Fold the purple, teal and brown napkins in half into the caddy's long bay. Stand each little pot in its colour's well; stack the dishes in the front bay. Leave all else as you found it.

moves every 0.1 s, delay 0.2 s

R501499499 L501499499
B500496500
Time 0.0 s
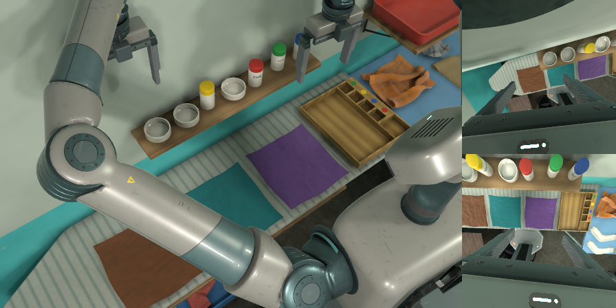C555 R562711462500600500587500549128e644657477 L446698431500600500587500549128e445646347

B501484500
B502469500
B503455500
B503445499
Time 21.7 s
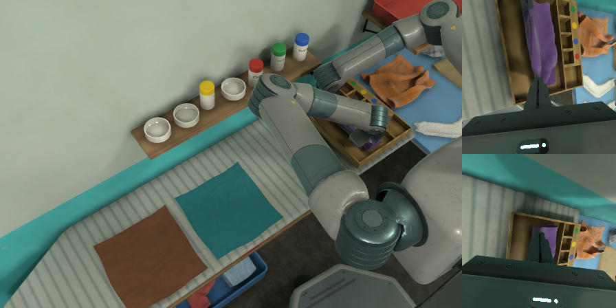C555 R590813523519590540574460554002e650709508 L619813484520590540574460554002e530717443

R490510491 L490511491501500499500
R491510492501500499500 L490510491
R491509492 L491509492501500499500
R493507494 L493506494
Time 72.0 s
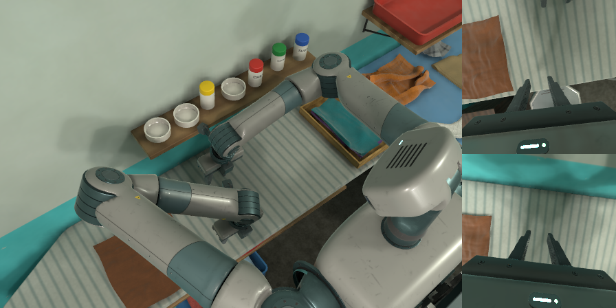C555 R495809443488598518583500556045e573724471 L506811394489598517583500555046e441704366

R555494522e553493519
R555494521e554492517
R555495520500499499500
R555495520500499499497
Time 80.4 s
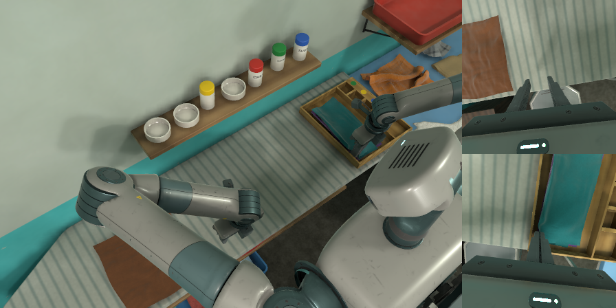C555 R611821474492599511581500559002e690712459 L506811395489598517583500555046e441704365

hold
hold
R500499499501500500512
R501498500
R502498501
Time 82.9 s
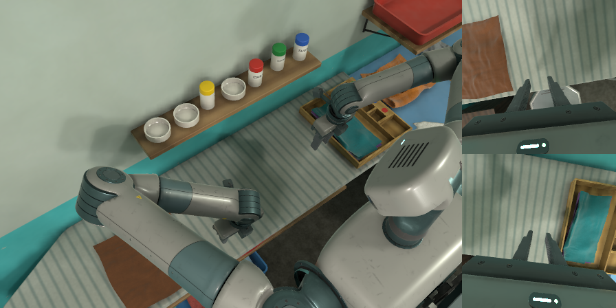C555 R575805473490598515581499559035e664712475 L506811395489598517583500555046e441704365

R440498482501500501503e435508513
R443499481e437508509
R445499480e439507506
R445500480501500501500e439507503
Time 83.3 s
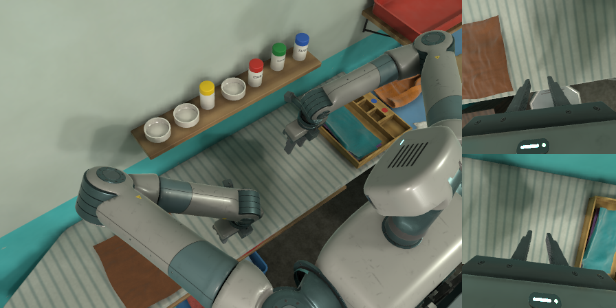C555 R554805469490598516581499559038e641714482 L506811395489598517583500555046e441704366

R445500479501500501503e439507500
R445501479501501501500e439507497
R445502478e439508494
R445502477e439508491
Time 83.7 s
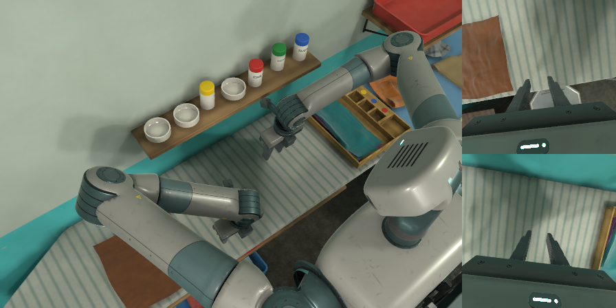C555 R536806463489598517581499559041e621716483 L506811395489598517583500555046e441704366

R446502476500501501500e440509488
R446502475e442508486
R446503474500501501503
R447505473501501501500
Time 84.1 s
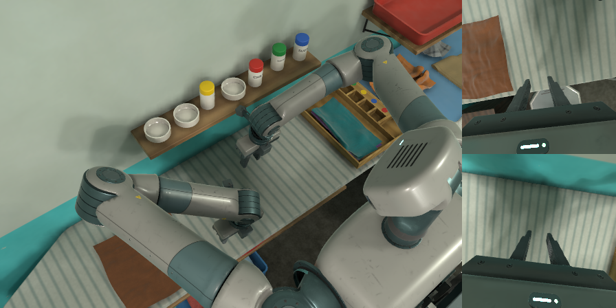C555 R518807456489598517582499558041e602719481 L506811394489598517583500555046e441704366

R448505472501501501503
R450506473501501501500
R454505474500501501500e452508476
R461505477
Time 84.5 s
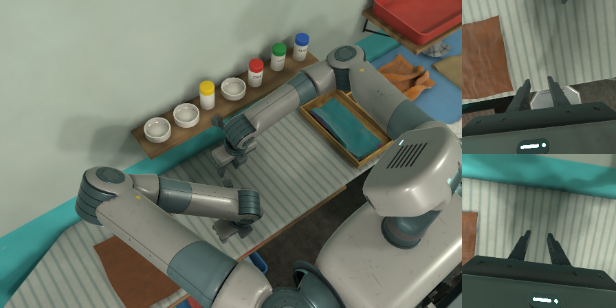C555 R501808448489598517582499557045e583722476 L506811394489598517583500555046e441704366

R469504480500501500500
R478503485
R486501490
R492500494
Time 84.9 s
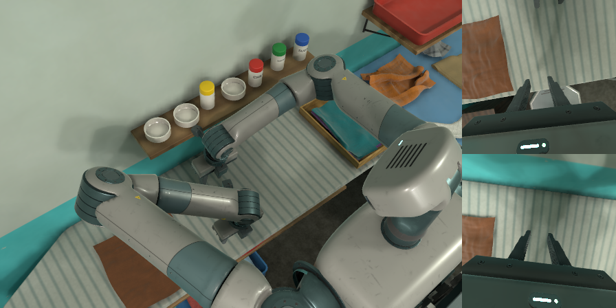C555 R488810441489598517583499556045e570724469 L506811394489598517583500555046e441704366

hold
hold
hold
hold
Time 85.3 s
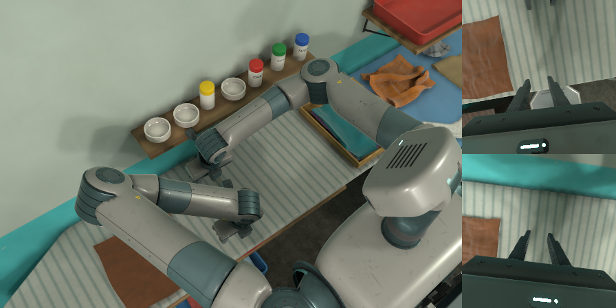C555 R485811439489598518583499555045e565725466 L506811394489598517583500555046e441704366

hold
R502500500
R503500500
hold
R502499500
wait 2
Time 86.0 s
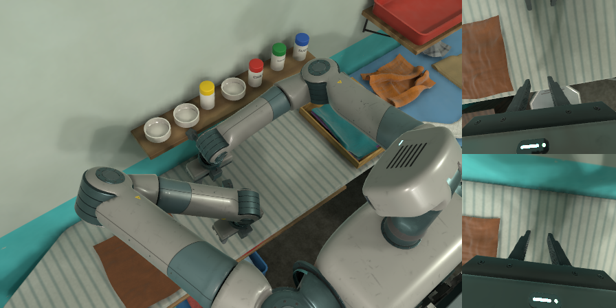C555 R486811439489598518583499556045e566725466 L506811394489598517583500555046e441704366

B501500505
B502498519
B504496537
B506495552
B507495559
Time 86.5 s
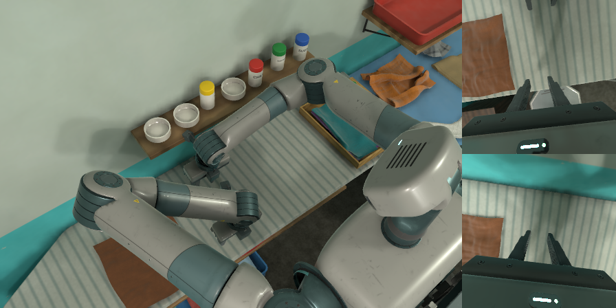C555 R482811436488598517581499558045e563725466 L503811392488598517582500558046e440704363

B507495558
B506496549
B504498533
hold
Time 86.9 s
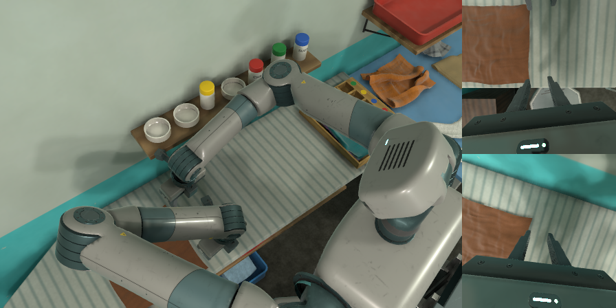C555 R465811421486598515571499571045e541725464 L493811382486598515571500570046e436704343

hold
hold
hold
hold
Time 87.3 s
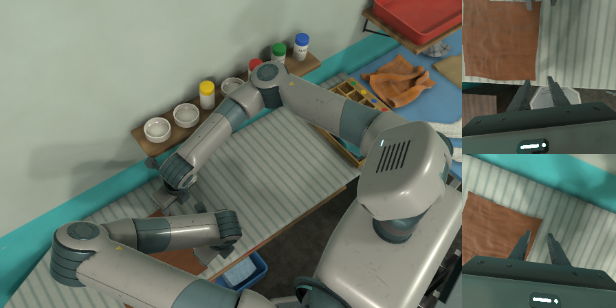C555 R461811417485598515568499573045e533725463 L491811378485598514568499573046e435704335

R499499499 L499499499
R498499498500501500500 L497499497500501500500
R494499495 L494499495
R491499493500502500500 L490500493500502500500
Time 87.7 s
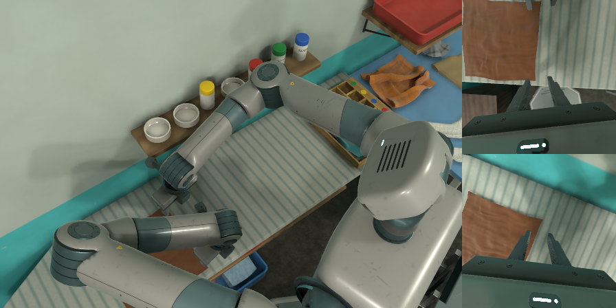C555 R461811417485598515568499573045e533725463 L491811379485598514568500573046e435704335

R486500490500503500500 L485500490500503500500
R483500489500504501500 L480500488500504500500e489499469
R479501487500505501500 L476501486500505500500e488506458
R476502486500506501500 L473502484500505500500e487513449
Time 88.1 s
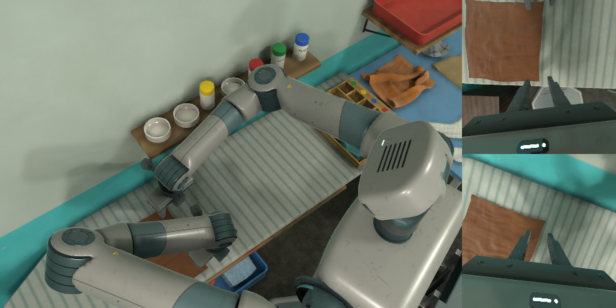C555 R458811415486598515570499572045e530725460 L487811376486598515570500571046e433703331

R474503485500506501500 L471504483500506500500e488515445
R473505485500506501500 L470506483500506501500e490511449
R474506485500506501500 L471507484500506501500e493510453
R475507486500506500500 L473508485500505501500e495510456
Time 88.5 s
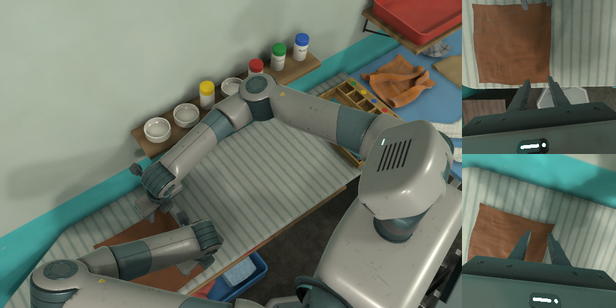C555 R450812411486598516574499567045e525727453 L478812372487598515574500567046e429706317

R477509488500506500500 L475509487500505500500e498510462
R479510489500505501500 L477510488500505500500
R481510491500505501500 L479511490500505500500
R483511492500504501500 L482512492500504501500e500509477
